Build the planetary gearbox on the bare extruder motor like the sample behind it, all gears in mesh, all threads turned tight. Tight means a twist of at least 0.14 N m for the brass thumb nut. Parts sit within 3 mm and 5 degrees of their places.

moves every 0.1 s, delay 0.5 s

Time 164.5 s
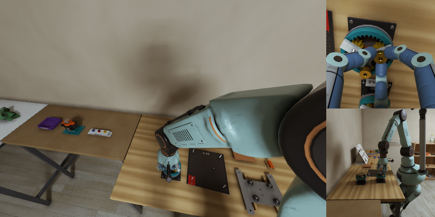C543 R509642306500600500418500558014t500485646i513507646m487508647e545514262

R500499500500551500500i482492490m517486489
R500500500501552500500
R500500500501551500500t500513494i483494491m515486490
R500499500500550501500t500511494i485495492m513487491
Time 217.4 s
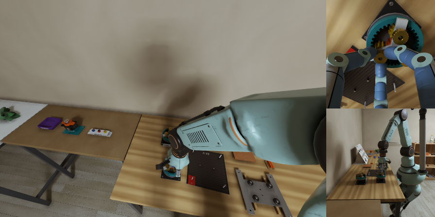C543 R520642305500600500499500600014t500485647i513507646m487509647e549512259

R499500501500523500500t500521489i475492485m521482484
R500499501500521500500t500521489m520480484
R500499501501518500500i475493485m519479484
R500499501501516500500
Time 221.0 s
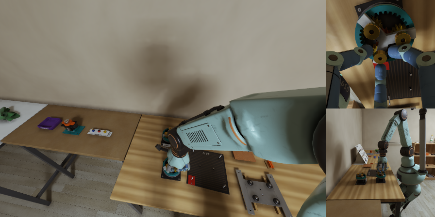C543 R520642305500600500579500561026t500479647i517511647m482511647e549512259

R501469498509501506500i493496501
R501468498513501508500i491495501
R501471498515501509500
R501477499515501509500
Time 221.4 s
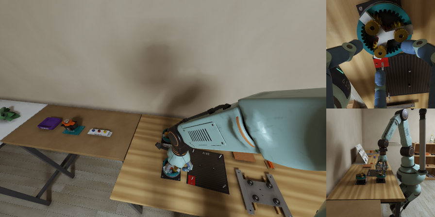C543 R520637305500600500579500561062t500463647i537523646m468518647e551511256

R501482499514501508500
R501486499511500506500
R500491499507500504500
R500495500504500502500
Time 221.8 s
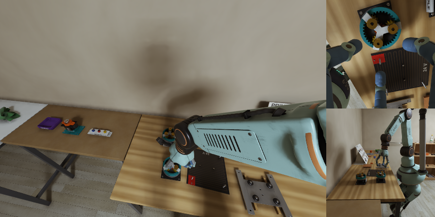C543 R520624305492599513580499560062t500462647i536521647m467519647e559507240

R500497501502500501500
hold
R500500500
hold
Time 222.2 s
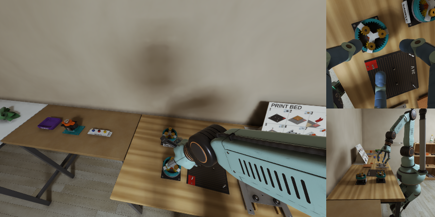C543 R520616305480592533581496559060t500462647i533519647m467519647e567506224

hold
hold
hold
hold
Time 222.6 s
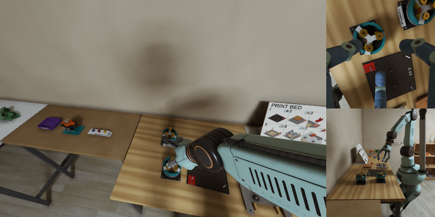C543 R520614305478591536581496559060t500462647i533519647m467519647e568507221

hold
hold
hold
hold
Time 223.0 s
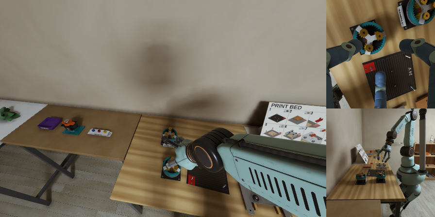C543 R520614305478591536581496559060t500462647i533519647m467519647e568507221

hold
hold
hold
hold
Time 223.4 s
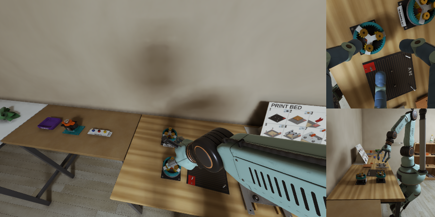C543 R520614305478591536581496559060t500462647i533519647m467519647e568507221

done
